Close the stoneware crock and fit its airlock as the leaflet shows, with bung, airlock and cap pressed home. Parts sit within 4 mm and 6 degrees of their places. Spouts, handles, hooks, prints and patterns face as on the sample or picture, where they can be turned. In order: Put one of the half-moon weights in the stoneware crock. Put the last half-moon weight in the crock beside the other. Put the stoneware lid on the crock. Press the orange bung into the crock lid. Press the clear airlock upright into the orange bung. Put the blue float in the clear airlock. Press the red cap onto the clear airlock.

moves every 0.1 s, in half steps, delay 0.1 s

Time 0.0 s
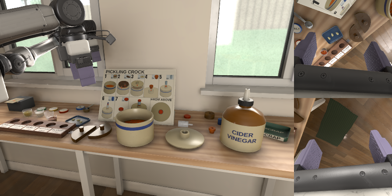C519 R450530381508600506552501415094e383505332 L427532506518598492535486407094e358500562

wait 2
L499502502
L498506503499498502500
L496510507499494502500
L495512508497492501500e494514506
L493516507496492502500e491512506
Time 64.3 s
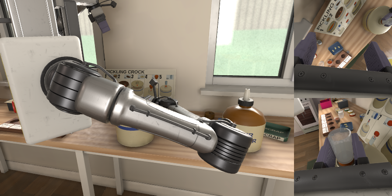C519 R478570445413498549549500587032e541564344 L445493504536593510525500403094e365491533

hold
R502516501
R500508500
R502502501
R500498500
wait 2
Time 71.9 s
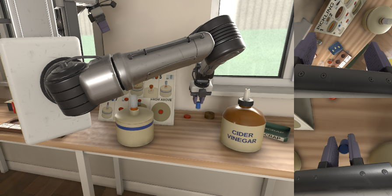C519 R557579463500592539600500501021e544505373 L445493504536593510525500403094e365491532

R396446477500470500500
R396446477499470502500
R398448478499470502500
R398450478499470502500e485460486
R395452479499470502500
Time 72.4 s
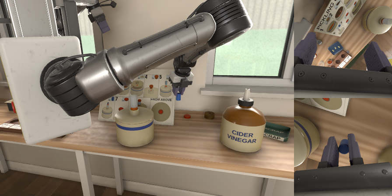C519 R530565457489592537596500528021e542493364 L445493504536593510525500403094e365491532

R394452477499470502500
R394454477500470500500
R392456476500470500500
R392462476499470502500e480466509
R392468476499470502500
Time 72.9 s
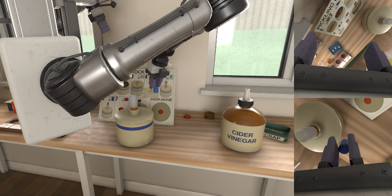C519 R502553450480592533585500553021e537483363 L445493504536593510525500403094e365491532

R400484479500472500500
R415500481500474500500
R438512486499480502500
R459516490499486502500
R479516496
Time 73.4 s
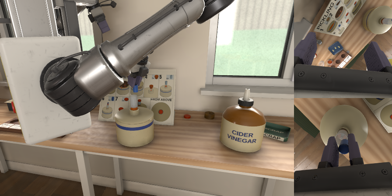C519 R480551446473592527571500570021e533478368 L445493504536593510525500403094e365491532

R493512500
R502508501500498500500
R502502501
hold
hold
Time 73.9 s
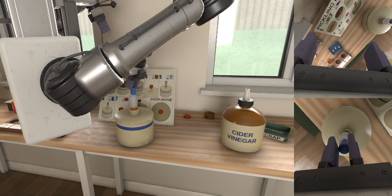C519 R479554445472592526569500572021e534479371 L445493504536593510525500403094e365491532

R498508499
R499516497
R499522497e497500508
R498524499
R498524499
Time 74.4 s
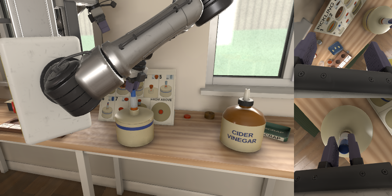C519 R479557445472592526569500572021e534480371 L445493504536593510525500403094e365491532

R500522500500500500510
R500514500
R500506500
hold
hold
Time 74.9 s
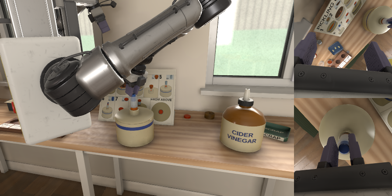C519 R478561445472592526569500572027e534481374 L445493504536593510525500403094e365491532

hold
hold
hold
R510500495502502501540
R525502490503506502540
R548508481504512505540
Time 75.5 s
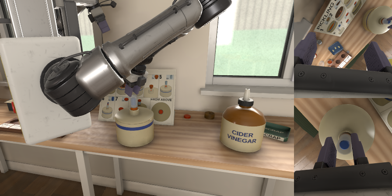C519 R479561445472592527570500572031e534481373 L445493504536593510525500403094e365491532

R568512475504518505540
R586518472506524506538
R600524476507526504500e523534420
R606530487507526504500e519534429
R608532498507526504500
